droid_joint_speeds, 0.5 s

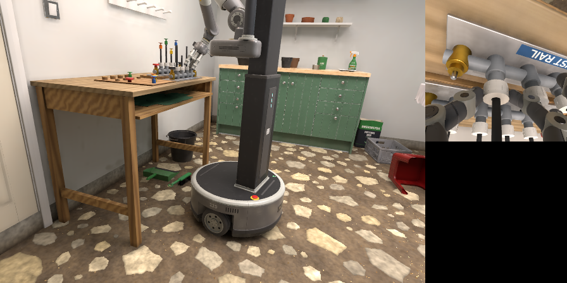R joints -6 42 -50 124 67 67 119, 525 -189 931, 41 27 -87, -49 87 4, 31, tips 0 -29 175, 30 95 176, 0 26 177, -30 95 176. Torso joints 802. Base. Camera -606 1357 999, 48 -81 -32, -85 -52 5

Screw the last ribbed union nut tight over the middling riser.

[0.34, 0.11, 0.26, -0.46, -0.78, 0.41, -0.54, 0.74, 0.000, -0.039, 0.011, 0.000, 0.000, 0.000, 0.000, 0.052, 0.017, 0.000, 0.000, 0.000, 0.000, 0.000, 0.000, 0.000]
